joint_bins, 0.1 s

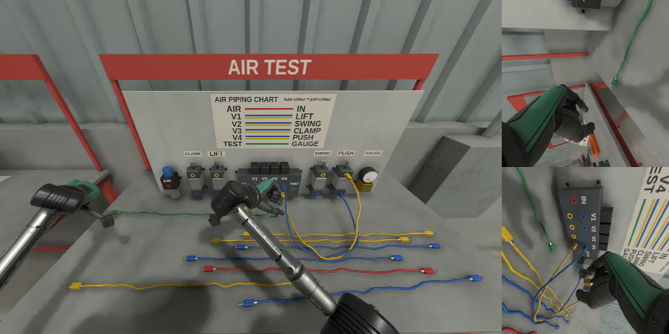R joints 34 -4 -45 96 -44 -111 4, 489 -93 1002, -1 -77 -64, 100 -1 0, 13, tips 15 28 124, 15 66 125, 6 44 75, -10 40 66, -22 39 60. L joints 7 44 8 107 2 -71 -14, 492 548 1001, 2 76 -65, -100 3 0, 13, tips 15 -27 124, 15 -66 125, 6 -43 74, -10 -41 66, -21 -40 59. Torso joints 318. Base. Head 0 30. Camera 116 -1 1394, 84 0 -54, 0 -100 0

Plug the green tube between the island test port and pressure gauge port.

128 129 128 129 128 128 128 33 128 128 128 128 128 128 128 128 128 128 128 128 128 128 128 128 128 128 129 127 127 128 34 128 128 128 128 128 128 128 128 128 128 128 128 128 128 128 128 128 128 128 128 128
